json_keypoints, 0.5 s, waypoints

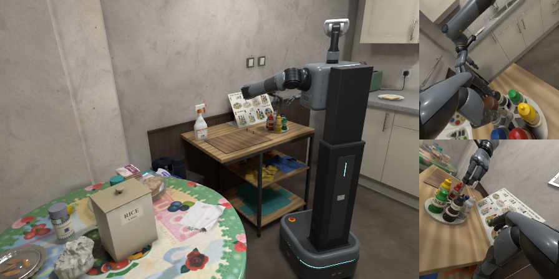R 706 -161 135, 7 28 -96, 26 92 29, 96, tips 17 -13 122, 29 106 123, 6 107 125, -18 107 121. L 577 61 184, 1 0 -100, -28 96 0, 26, tips 17 -26 123, 25 -68 124, 6 -69 124, -13 -41 58. Base. Camera -1325 985 762, 91 -18 -37, -21 -98 -5
{"right": {"points": [697.5, -194.8, 250.2, 691.3, -214.7, 118.6, 721.5, -107.9, 152.0], "thumb": [16.7, -12.8, 121.7], "index": [29.1, 106.4, 123.3], "middle": [5.6, 106.9, 124.8], "ring": [-18.0, 107.3, 121.0]}, "left": {"points": [576.2, 60.6, 304.1, 570.7, 83.4, 184.1, 583.4, 39.0, 184.0], "thumb": [16.6, -25.8, 123.3], "index": [25.5, -68.2, 124.3], "middle": [5.6, -68.6, 124.2], "ring": [-13.4, -41.4, 58.1]}, "base": [0.0, 0.0, 0.000]}

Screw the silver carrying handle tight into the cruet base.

{"right": {"points": [698.1, -194.3, 249.8, 691.8, -214.0, 118.3, 721.9, -107.6, 151.6], "thumb": [16.8, -12.9, 122.3], "index": [29.1, 106.5, 123.3], "middle": [5.6, 107.1, 124.8], "ring": [-18.5, 107.2, 121.0]}, "left": {"points": [578.4, 62.9, 303.8, 590.5, 73.5, 183.9, 568.8, 50.9, 183.8], "thumb": [20.8, -62.3, 108.2], "index": [23.5, -48.2, 117.5], "middle": [5.6, -49.6, 116.2], "ring": [-13.3, -41.9, 57.1]}}
